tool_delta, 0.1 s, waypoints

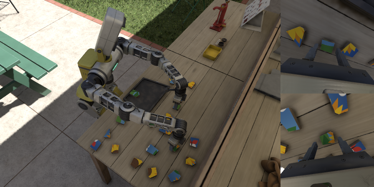R 202 1124 530, 0 100 0, 67 0 74, 68. L 249 1133 827, 0 100 0, 43 0 90, 58. Base. Camera 1173, 0 78 63, 100 0 0

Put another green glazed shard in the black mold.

R501500500500499500500 L500500516500500499500 B500500500
